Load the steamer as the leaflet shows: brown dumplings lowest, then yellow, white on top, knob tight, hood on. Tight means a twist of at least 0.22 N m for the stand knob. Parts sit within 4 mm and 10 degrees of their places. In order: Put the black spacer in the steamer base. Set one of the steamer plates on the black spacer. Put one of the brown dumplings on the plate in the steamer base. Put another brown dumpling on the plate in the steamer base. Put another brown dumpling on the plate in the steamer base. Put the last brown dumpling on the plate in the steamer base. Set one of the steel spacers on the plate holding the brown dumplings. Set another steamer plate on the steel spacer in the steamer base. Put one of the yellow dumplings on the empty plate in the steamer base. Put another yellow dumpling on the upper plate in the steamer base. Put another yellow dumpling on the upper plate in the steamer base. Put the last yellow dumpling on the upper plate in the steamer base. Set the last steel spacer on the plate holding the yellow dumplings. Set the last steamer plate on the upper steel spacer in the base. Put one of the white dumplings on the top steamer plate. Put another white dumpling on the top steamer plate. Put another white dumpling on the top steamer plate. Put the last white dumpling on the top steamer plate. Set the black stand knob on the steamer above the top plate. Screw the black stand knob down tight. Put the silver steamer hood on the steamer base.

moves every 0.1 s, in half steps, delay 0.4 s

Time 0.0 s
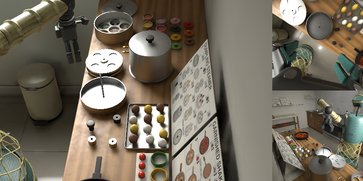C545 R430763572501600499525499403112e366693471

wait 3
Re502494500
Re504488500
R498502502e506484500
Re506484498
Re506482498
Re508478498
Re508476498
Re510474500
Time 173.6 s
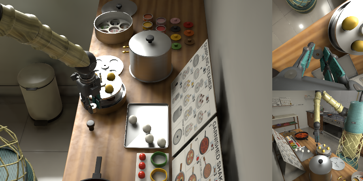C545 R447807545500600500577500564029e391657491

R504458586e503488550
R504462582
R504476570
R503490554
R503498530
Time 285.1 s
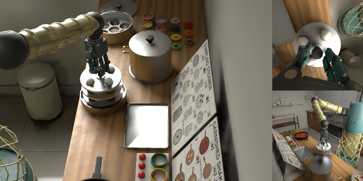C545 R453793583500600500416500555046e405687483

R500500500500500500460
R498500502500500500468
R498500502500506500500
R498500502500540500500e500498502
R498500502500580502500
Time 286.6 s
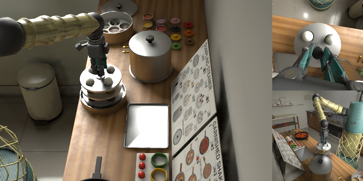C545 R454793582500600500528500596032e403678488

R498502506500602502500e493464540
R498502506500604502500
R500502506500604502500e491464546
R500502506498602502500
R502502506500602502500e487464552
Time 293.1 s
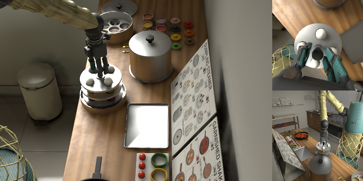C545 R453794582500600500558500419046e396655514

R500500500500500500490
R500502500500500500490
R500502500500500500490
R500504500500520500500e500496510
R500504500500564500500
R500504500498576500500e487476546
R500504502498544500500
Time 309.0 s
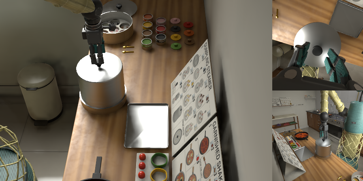C545 R454772582500600501499501400059e385641517

hold
hold
hold
hold
hold
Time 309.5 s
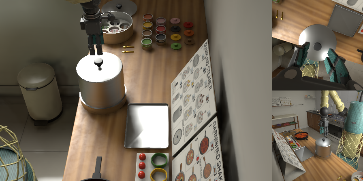C545 R454763582500600501499501400059e380637514

hold
hold
hold
R500500502
hold
R500500500
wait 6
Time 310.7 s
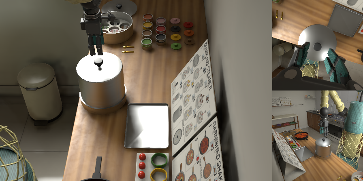C545 R454763581500600500499500400059e380637514

hold
hold
hold
hold
hold
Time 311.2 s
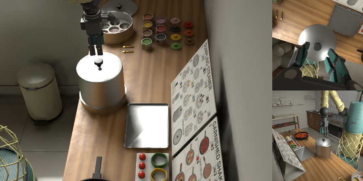C545 R454763581500600500499500400059e380637514

done
